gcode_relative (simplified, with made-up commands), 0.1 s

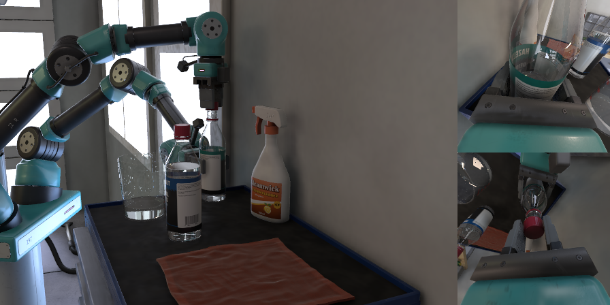R 734 -226 263, 0 0 -100, 37 93 0, 34. L 738 -230 98, 70 -71 0, -71 -70 0, 68. Camera 896 -1427 395, -9 97 -21, 100 10 0

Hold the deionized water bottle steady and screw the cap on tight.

T1 G91 G1 X-0.1 Y0.0 Z-4.8 A0.0 B0.0 C0.0 S25.9
T2 G91 G1 X0.0 Y0.0 Z0.0 A0.0 B0.0 C0.0 S63.8
